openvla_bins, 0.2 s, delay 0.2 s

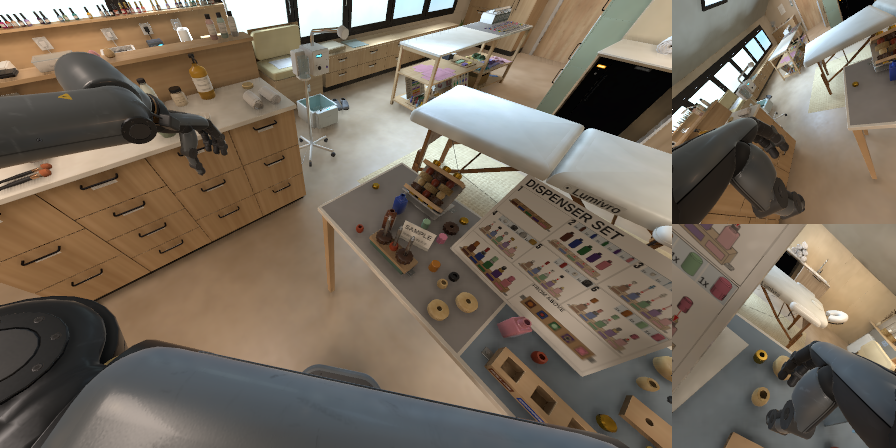R 742 358 479, 0 60 80, 84 -43 33, 44, tips 17 17 123, 26 77 125, 6 77 124, -15 77 121. L -304 -158 543, 0 61 79, -25 77 -59, 62, tips 16 -7 124, 27 -86 125, 6 -86 124, -16 -86 121. Base. Camera 1524, 0 -61 -79

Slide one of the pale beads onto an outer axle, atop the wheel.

126 129 139 128 128 128 117 128 128 128 128 128 128 128 128 128 128 128 128 128 128 128 128 128 128 167 128 128 128 128 128 128 128 128 128 128 128 128 128 128 128
